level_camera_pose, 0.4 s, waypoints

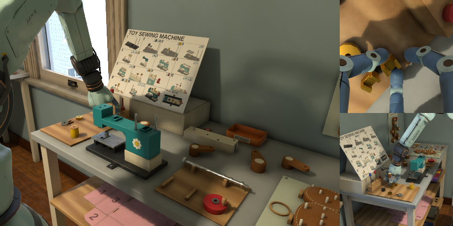R -214 417 947, 26 94 22, 92 -17 -36, 25, tips 0 -20 146, 18 10 147, -18 11 147. Base. Camera 435, 2 37 93, 100 -5 0
R446604487526594522592483464025t500500500i500500500m500500500 B500500500

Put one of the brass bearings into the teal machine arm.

R446604487526594522592483464014t500504501i495497500m504497500
